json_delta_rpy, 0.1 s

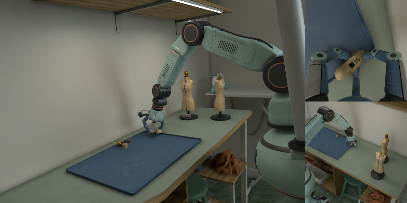R 628 -101 10, 36 -2 -93, 47 -86 20, 34, tips 0 -25 132, 22 13 131, -21 12 132. Base. Camera -126 884 419, 58 -79 -19, -81 -58 -9

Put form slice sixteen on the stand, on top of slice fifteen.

{"arm": {"grip": 0.28, "thumb": {"thumb_x": 0.0, "thumb_y": -3.1, "thumb_z": 0.2}, "index": {"index_x": 2.1, "index_y": 0.9, "index_z": 0.1}, "middle": {"middle_x": -1.9, "middle_y": 1.0, "middle_z": -0.1}}}
